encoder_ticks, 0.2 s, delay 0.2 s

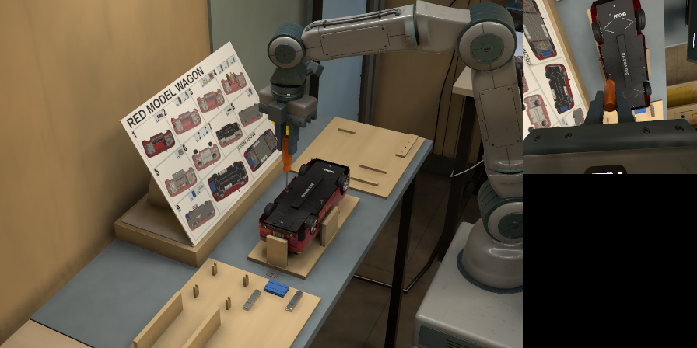R joints -22 11 -6 93 1 76 115, 497 137 219, 1 0 -100, -99 14 -1, 17. Torso joints 370. Camera -48 1219 983, 40 -72 -57, -88 -48 -2
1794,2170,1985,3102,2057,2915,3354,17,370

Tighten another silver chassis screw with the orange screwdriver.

1759,2171,1942,3104,2066,2912,3783,0,370
